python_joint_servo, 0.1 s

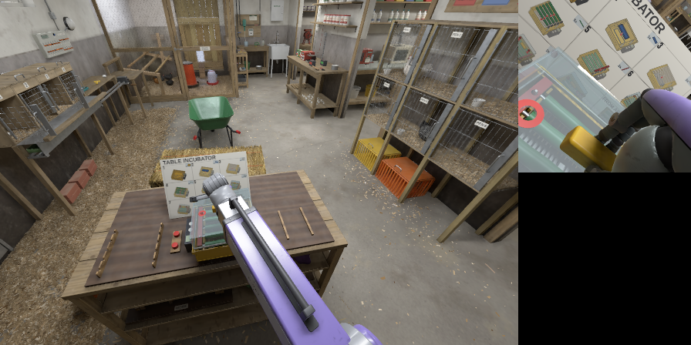R joints -15 96 39 -17 -66 22, 649 124 1049, -6 -8 -100, 99 -10 -5, 17, tips 16 31 122, 24 63 123, 6 63 122, -8 29 64, -17 31 57. Torso joints 704. Base. Camera 39 147 1696, 75 -23 -62, -29 -96 0
arm.servo_j([-0.265, 1.673, 0.039, -0.294, -1.146, 0.388])
arm.gripper.move(0.017)
arm.move_thumb(0.016, 0.031, 0.122)
arm.move_index(0.024, 0.063, 0.123)
arm.move_middle(0.006, 0.063, 0.122)
arm.move_ring(-0.008, 0.029, 0.064)
arm.move_little(-0.017, 0.031, 0.057)
torso.move(0.704)
base.move(0.000, 0.000, 0.000)

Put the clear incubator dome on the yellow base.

arm.servo_j([-0.271, 1.669, 0.044, -0.298, -1.144, 0.396])
arm.gripper.move(0.002)
arm.move_thumb(0.019, 0.051, 0.114)
arm.move_index(0.022, 0.051, 0.120)
arm.move_middle(0.006, 0.054, 0.119)
arm.move_ring(-0.008, 0.029, 0.063)
arm.move_little(-0.016, 0.031, 0.058)
